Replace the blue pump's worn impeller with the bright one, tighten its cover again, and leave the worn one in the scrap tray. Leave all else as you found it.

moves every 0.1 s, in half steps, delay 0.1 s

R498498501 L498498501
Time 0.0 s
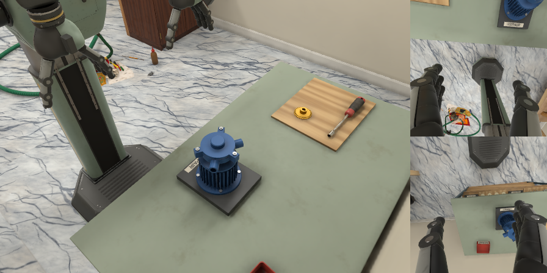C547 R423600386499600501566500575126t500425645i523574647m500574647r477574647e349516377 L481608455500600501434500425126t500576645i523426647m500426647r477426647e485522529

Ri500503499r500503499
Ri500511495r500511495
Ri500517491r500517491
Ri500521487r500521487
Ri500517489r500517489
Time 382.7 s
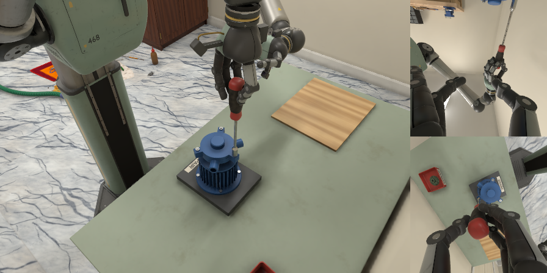C547 R510599374494600494451502587024t500477644i523509647m500519646r477509648e437521384 L524610421436479426575500434048t500534645i523399631m500468647r477397629e533586538

R496500500502538499500e509506506
R496498500500544500500
R497498502500542500500
R497500502500528500500
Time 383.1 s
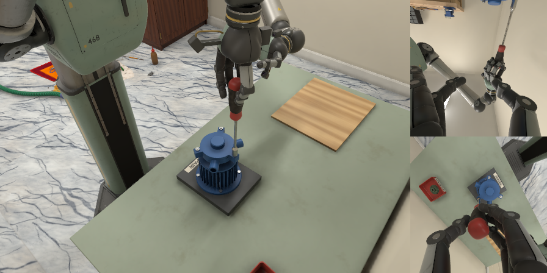C547 R511599374493600497475502597024t500477644i523509647m500519646r477509648e438522384 L524610421436479426575500434048t500534645i523399631m500468647r477397629e533586539

Re506502506
hold
hold
R497498499499494498500
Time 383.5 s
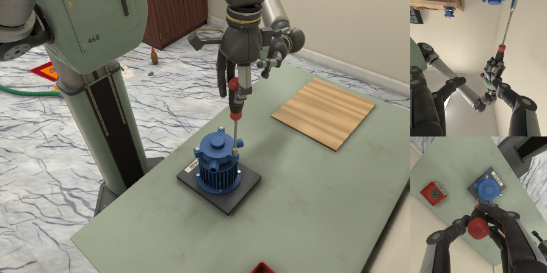C547 R510599374493600496476502597024t500477644i523509647m500519646r477509648e438521385 L523610421436479426575500434048t500534645i523399631m500468647r477397629e533586538

R497496499500482500500
R496494500500480500500
R496492500500482500500
R496490500499482498500
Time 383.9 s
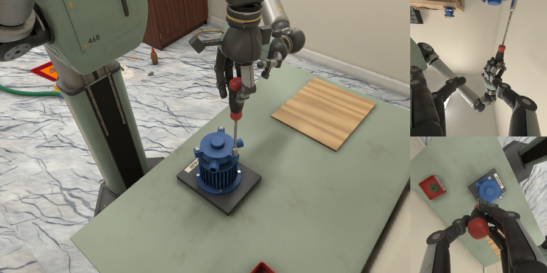C547 R511599374493600496462501592023t500477644i523509647m500519646r477508647e437520385 L524610421436479426575500434048t500534645i523399631m500468647r477397629e533586538

R496488500499482498500r500500499
R496488500500484500500r500501498
R496494500500486500500
Rr500500497
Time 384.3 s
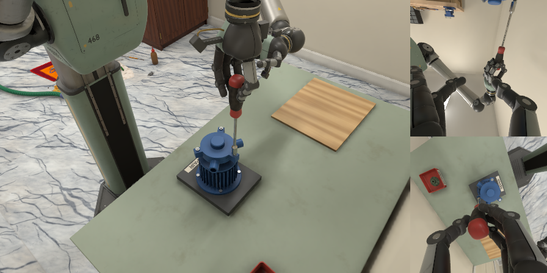C547 R510597374494600494450502587023t500478644i523509647m500519646r477509646e436519386 L523610421436479426575500434048t500534645i523399631m500468647r477397629e533586538

R497500499500498500500r500499498
R494500499r500498499
hold
R496496500
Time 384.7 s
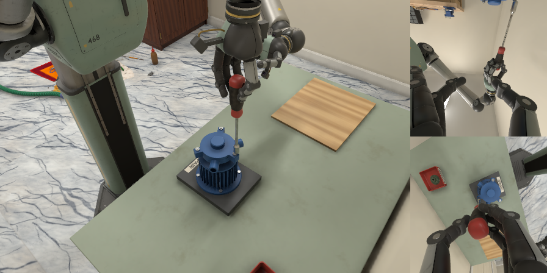C547 R510597374494600494450502586023t500478644i523509647m500519646r477509646e436519386 L524610421436479426575500434048t500534645i523399631m500468647r477397629e533586538

R496488500
R496476500500498500500
R489474502500482500500
R481480503502464499500
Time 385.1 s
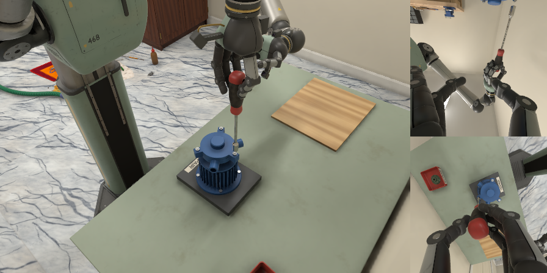C547 R510594374494600494445502584023t500478644i523509647m500519646r477509646e435517388 L524610421436479426575500434048t500534645i523399631m500468647r477397629e533586538

R466488503503440498500
R459494503503420498500
R456498505503408501500
R455498508503402501500e454482473
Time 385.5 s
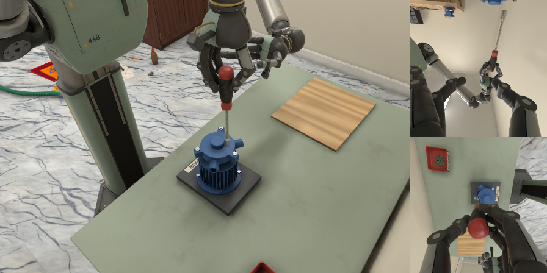C547 R502593375498600495406500533023t500478644i523509647m500519646r477509646e424510384 L523610421436479426575500434048t500534645i523399631m500468647r477397629e533586538

R455498508502402499500e456492457
R454498506499402498500e456494457
R454498503497402499500e457492466
R456498505497404499500e458496468
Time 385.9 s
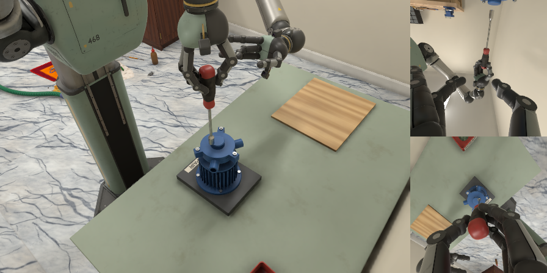C547 R494593376503600495405502469023t500478644i523509647m500519646r477509646e413508375 L524610421436479426575500434048t500534645i523399631m500468647r477397629e533586538

R461498506497416499500e462496474
R466498506497432499500e468498480
R478506502497456499500e484506479
R488518500500480500500e502514477
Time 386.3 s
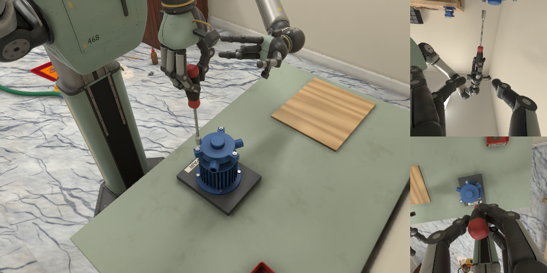C547 R487594377507600496433501425023t500478644i523509647m500519646r477509646e406507370 L523610421436479426575500434048t500534645i523399631m500468647r477397629e533586538

R496516500500494500500e507512486
hold
R496498500500500500500
hold
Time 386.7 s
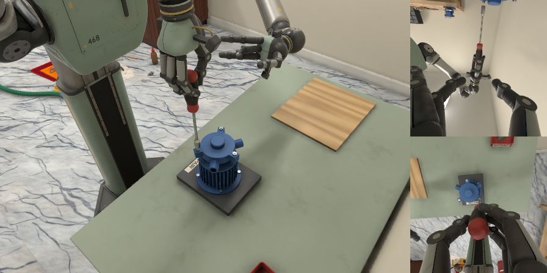C547 R487596377507600496434501425023t500478644i523509647m500519646r477509646e406509368 L524610421436479426575500434048t500534645i523399631m500468647r477397629e533586538

hold
hold
hold
hold
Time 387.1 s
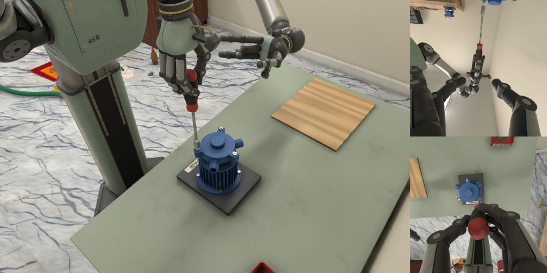C547 R487596377507600496434501425023t500478644i523509647m500519646r477509646e406509368 L524610421436479426575500434048t500534645i523399631m500468647r477397629e533586538

R498498504
R499498506497500499500
hold
hold
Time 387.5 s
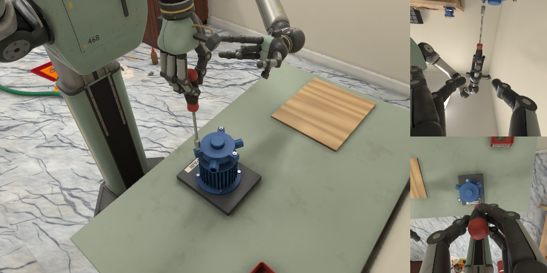C547 R487596378507600495434500425023t500478644i523509647m500519646r477509646e407509369 L524610421436479426575500434048t500534645i523399631m500468647r477397629e533586538

hold
hold
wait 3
R496506500
R496514500
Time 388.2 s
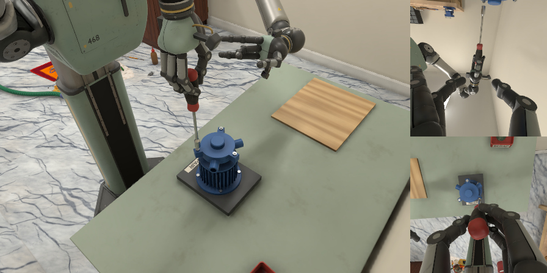C547 R487596378507600495434500425023t500478644i523509647m500519646r477509646e407509369 L524610421436479426575500434048t500534645i523399631m500468647r477397629e533586538

R494516499
R494512499
R496508500
hold
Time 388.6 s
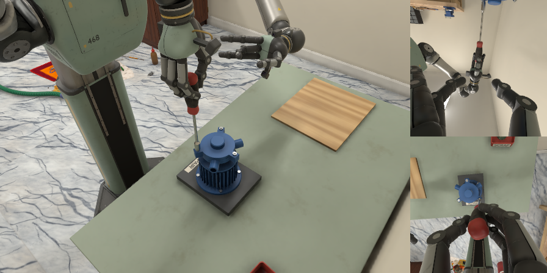C547 R487598378507600495434501425023t500478644i523509647m500519646r477509646e407510368 L523610421436479426575500434048t500534645i523399631m500468647r477397629e533586538

hold
hold
R496506498500516500500
R496506498500532500500
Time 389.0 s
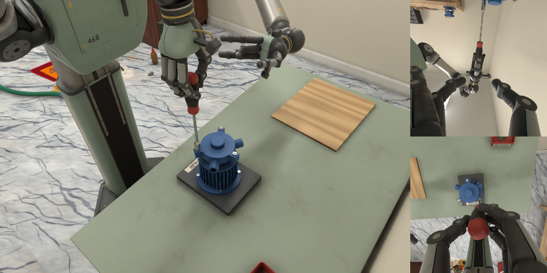C547 R487598378507600494431501428023t500478644i523509647m500519646r477509646e408510368 L523610421436479426575500434048t500534645i523399631m500468647r477397629e533586538

R494508499500538500500
R494508499500540500500
R496508500500540500500
R497508499500540500500
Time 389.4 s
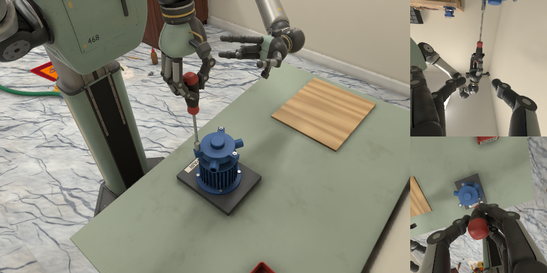C547 R487598378505600492413501450023t500478644i523509647m500519646r477509646e410511367 L523610421436479426575500434048t500534645i523399631m500468647r477397629e533586538

R497508499500540500500
R496508498501540502500
R494508499501540502500
R494508499500540500500
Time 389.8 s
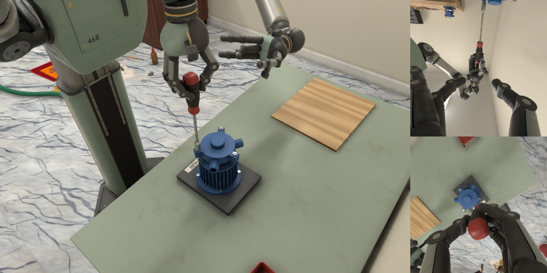C547 R487598378502600491403500478023t500478644i523509647m500519646r477509646e412512367 L523610421436479426575500434048t500534645i523399631m500468647r477397629e533586538

R494508499500540500500e514504503
R494508499500538500500
R497508499500538500500
R497508499500540500500
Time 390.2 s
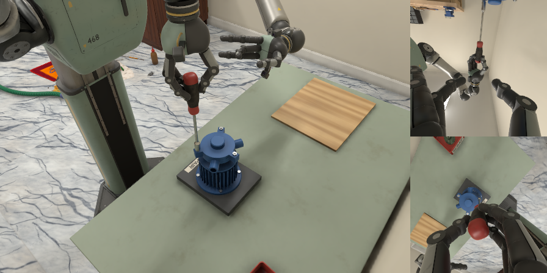C547 R487598378500600491400501506023t500478644i523509647m500519646r477509646e414513368 L523610421436479426575500434048t500534645i523399631m500468647r477397629e533586538

R496506498500540500500e514506503
R496504498500540500500e509496513
R496498500500540500500
R495498503500540500500
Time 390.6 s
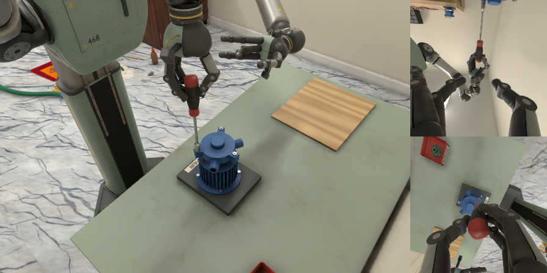C547 R487599378497600491407500536023t500478644i523509647m500519646r477509646e415513369 L524610421436479426575500434048t500534645i523399631m500468647r477397629e533586538

R496500500502538499500
R497500499502538499500e507498507
R497500499500538500500e505492518
R496500500500540500500
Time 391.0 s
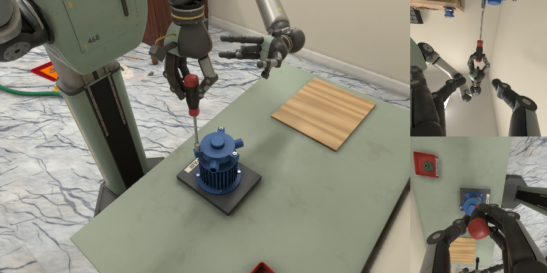C547 R487599378495600493420500560023t500478644i523509647m500519646r477509646e416512370 L523610421436479426575500434048t500534645i523399631m500468647r477397629e533586538

R496500500500540500500
R497500499500538500500
R496500498500540500500e505498508
R497500499500538500500
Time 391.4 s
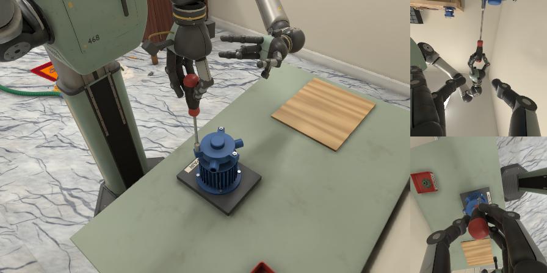C547 R487599378493600494441500581023t500478644i523509647m500519646r477509646e417513370 L524610421436479426575500434048t500534645i523399631m500468647r477397629e533586538

R496500500500524500500 L496498500
hold
hold
R497500499499518498500
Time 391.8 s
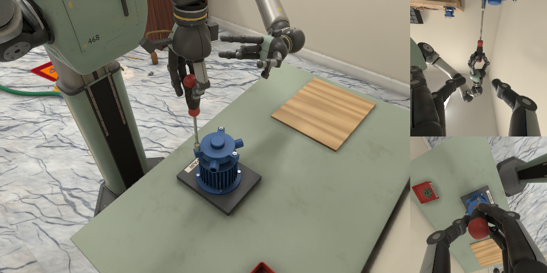C547 R487599378492600495450500586023t500478644i523509647m500519646r477510646e418513370 L523610421436479426575500434048t500534645i523399631m500468647r477397629e533586538

R496500500499534498500e505504497
R496500500502540499500
R497500499502540499500e503498505
R497500499500540500500
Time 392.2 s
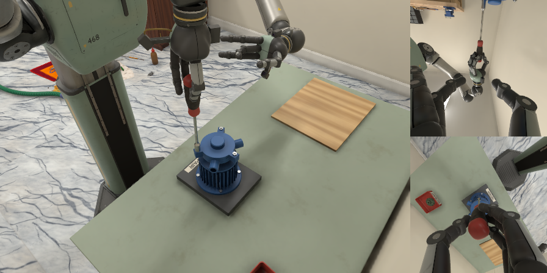C547 R487599378492600497474501596023t500478644i523509647m500519646r477510646e418513370 L523610421436479426575500434048t500534645i523399631m500468647r477397629e533586538

R496500500500542500500
R497500499502542499500
R499500498502542499500e502502499
R497500499500542500500
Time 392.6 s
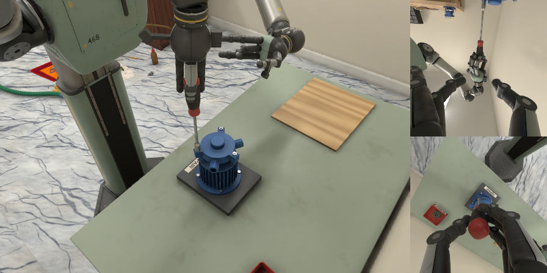C547 R487599378491600500503500600023t500478644i523509647m500519646r477510646e418514369 L524610421436479426575500434048t500534645i523399631m500468647r477397629e533586538

R496500500500538500500e502502499
R497500499499526498500
hold
hold
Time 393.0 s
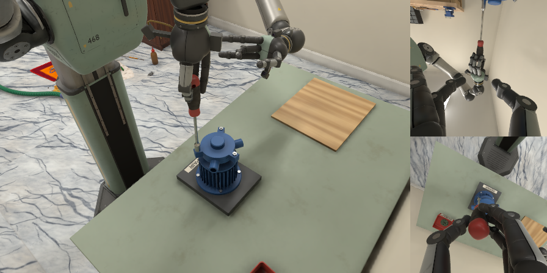C547 R487599378491600501519501598024t500478644i523509647m500519646r477511646e417514369 L523610421436479426575500434048t500534645i523399631m500468647r477397629e533586538

R497500499500520500500
R497500499500536500500
R497500499502542499500e502508489
R497500499502540499500e496500498
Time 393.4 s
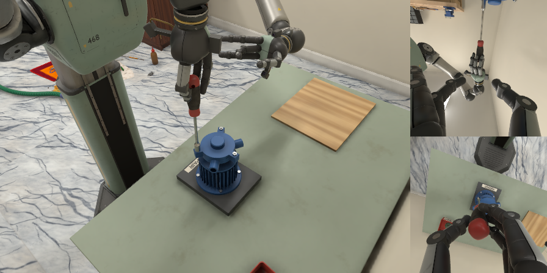C547 R487599378491600503537501593024t500478644i523509647m500519646r477511646e417515367 L524610421436479426575500434048t500534645i523399631m500468647r477397629e533586538

R496500500500528500500
hold
hold
hold
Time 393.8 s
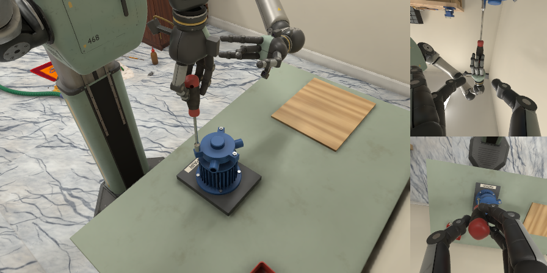C547 R487599378491600504546501589024t500478644i523509647m500519646r477511646e417514367 L523610421436479426575500434048t500534645i523399631m500468647r477397629e533586538

R497500499499522498500
R497500499499538498500
R497500499500544500500
R497500499502540499500
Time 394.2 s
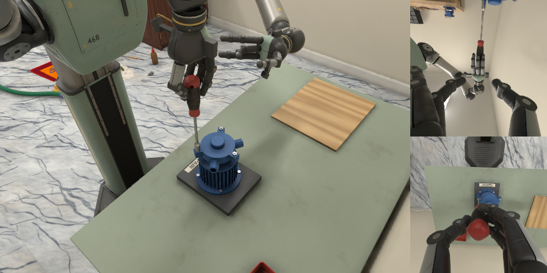C547 R487599378493600505562501578023t500478644i523509647m500518646r477513647e417516365 L523610421436479426575500434048t500534645i523399631m500468647r477397629e533586538

R496500498500528500500r500494500
Rr500490499
Rr500490500
R499500498r500489499
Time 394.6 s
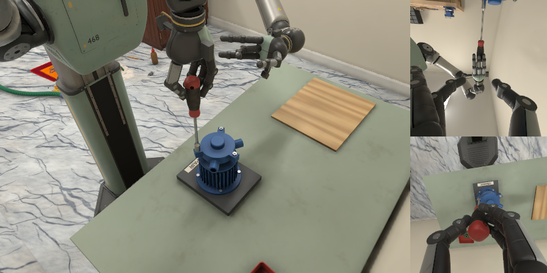C547 R487599378494600506570500572022t500478644i523509647m500518646r477513649e416517363 L523610421436479426575500434048t500534645i523399631m500468647r477397629e533586538

Rr500487497
R496500498500508500500r500485496
R496500498500522500500e501498502
R496500498501536502500e496494505
R496500498501544502500
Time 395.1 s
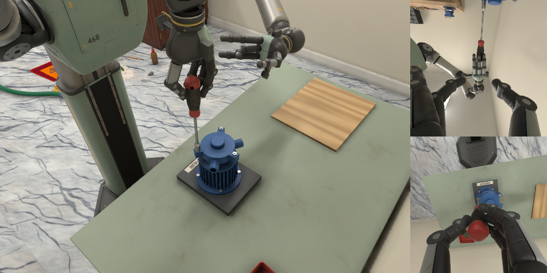C547 R487599378495600506575500566022t500477644i523509647m500517646r477513649e415516364 L523610421436479426575500434048t500534645i523399631m500468647r477397629e533586538

R497500499501544502500
R496500498501530502500
hold
hold
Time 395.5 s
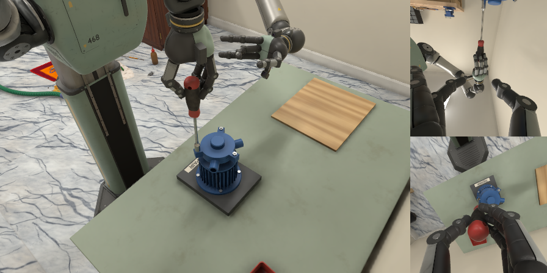C547 R487599378496600507587500549022t500477644i523509647m500517646r477513649e414517362 L523610421436479426575500434048t500534645i523399631m500468647r477397629e533586538

hold
R496500498500494500500
R496498498501484502500
R497496499501480502500e509490521
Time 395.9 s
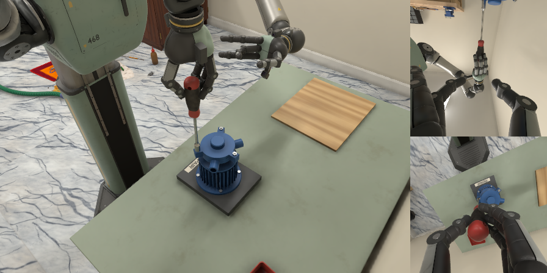C547 R487599378495600507583500556022t500477644i523509647m500517646r477512649e415517363 L523610421436479426575500434048t500534645i523399631m500468647r477397629e533586538

R498492501501480502500
R496490500498482501500
R494490502500482500500
R494494502501484502500
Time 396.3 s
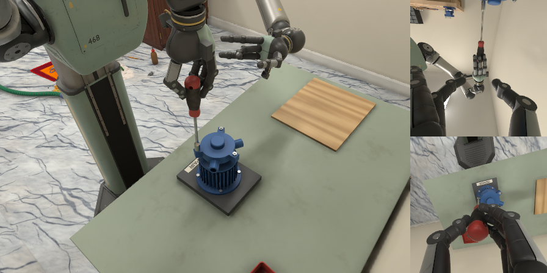C547 R487598378494600506574500568022t500477645i523509647m500517646r477512649e414514366 L524610421436479426575500434048t500534645i523399631m500468647r477397629e533586538

R496496500501486502500
R497496499500490500500
hold
R496498500
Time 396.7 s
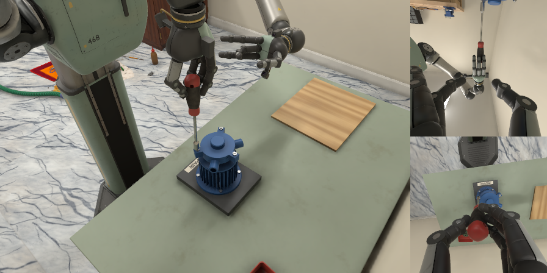C547 R487597378494600505568500573022t500477645i523509647m500517646r477512649e414514367 L523610421436479426575500434048t500534645i523399631m500468647r477397629e533586538

hold
R496498500
R496486500
R497474502501496502500
R500472504500478500500
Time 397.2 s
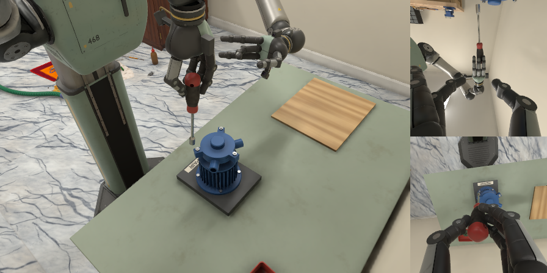C547 R487594378493600506566500575022t500477645i523509647m500517646r477512650e414513368 L523610421436479426575500434048t500534645i523399631m500468647r477397629e533586538

R505480508501454497500
R510488512501428494500
R511496514502406492500e503482534
R513498516502394492500
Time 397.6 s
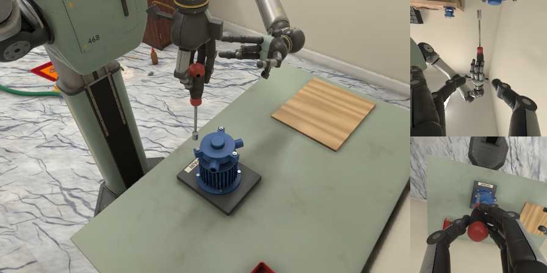C547 R490592380495600504523498597022t500477645i523509647m500517646r477512650e414509375 L524610421436479426575500434048t500534645i523399631m500468647r477397629e533586538

R514498517501390494500
R515498516500390496500e513494527
R516498518498388494500e515500516
R516498518498388494500e515502512
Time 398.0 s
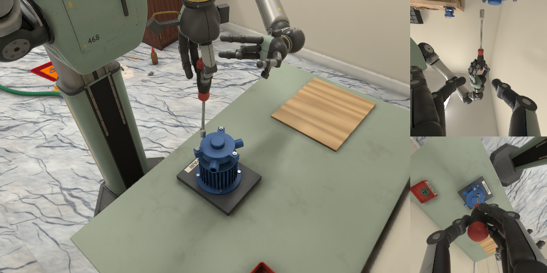C547 R494592384497600501443498582022t500477645i523509647m500517646r477512650e416507380 L524610421436479426575500434048t500534645i523399631m500468647r477397629e533586538

R515498516498390497500e512500519
R514498517496390498500e515500519
R514498517496392498500e515502516
R513498516496398498500e514500517
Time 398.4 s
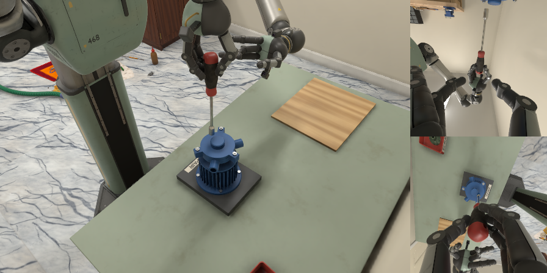C547 R498592388500600498401500514022t500477645i523509647m500517646r477512650e418507384 L523610421436479426575500434048t500534645i523399631m500468647r477397629e533586538

R511498514496410500500e512500519
R506498510496432500500e512502511
R504498507497454499500e507502507
R499498503499478498500
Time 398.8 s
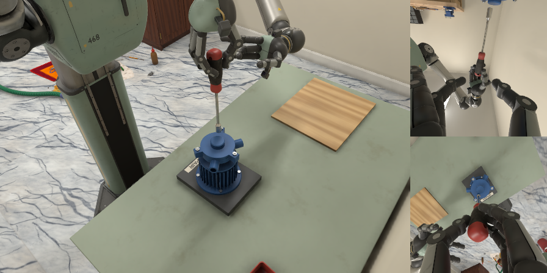C547 R501592390501600496407500462022t500477645i523509647m500517646r477512650e419506387 L524610421436479426575500434048t500534645i523399631m500468647r477397629e533586538

hold
hold
R496498500500500500500
hold
hold
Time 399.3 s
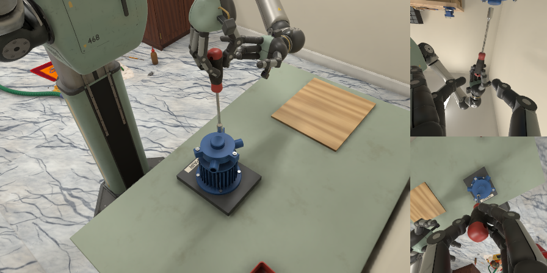C547 R500592390502600496409500459022t500477645i523509647m500517646r477512650e419506387 L523610421436479426575500434048t500534645i523399631m500468647r477397629e533586538

L485494488
L473490472
L459486455
L446482442
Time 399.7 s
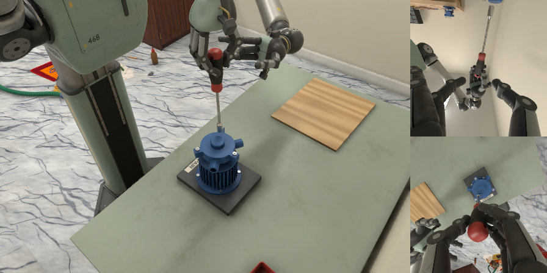C547 R501592390502600496409500460022t500477645i523509647m500517646r477512650e419506387 L520609417436479426575500434048t500534645i523399631m500468647r477397629e535586536

L439478435
L441478434e518494450
L445480440e518492450
L454484451e514492455
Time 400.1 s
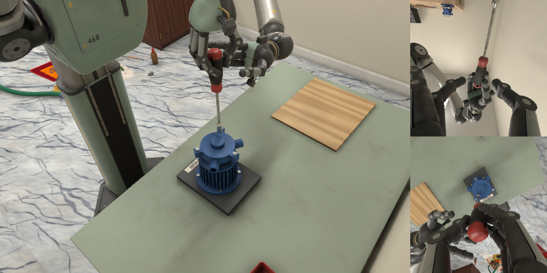C547 R500592390502600496409500460022t500477645i523509647m500517646r477512650e419506387 L508605403435479427575500434048t500534645i523399631m500468647r477397629e538584526

L465488463e509498466
L473490472
L478494481
L484496486
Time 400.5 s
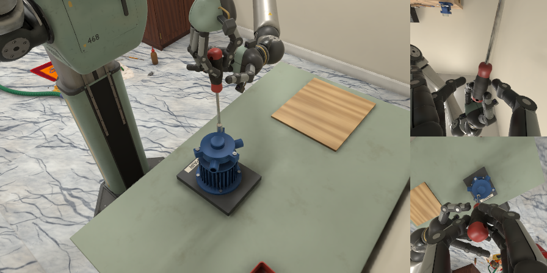C547 R501592390502600496409500460022t500477645i523509647m500517646r477512650e419506387 L501603396435479427575500434048t500534645i523399631m500468647r477397629e540584521

L491496494
hold
hold
Lt500497500i500498498m500504500
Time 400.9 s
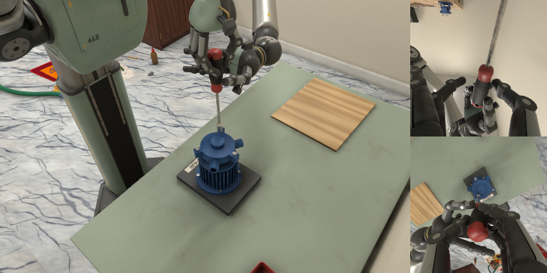C547 R501592390502600496409500460022t500477645i523509647m500517646r477512650e419506387 L500602395436479427575500434047t500534645i523399631m500469647r477397629e540584520

L496498500t500495500m500505500
Lm500505500
Lt500495500m500505500
Lt500501500m500505500
Lt500501500m500505500
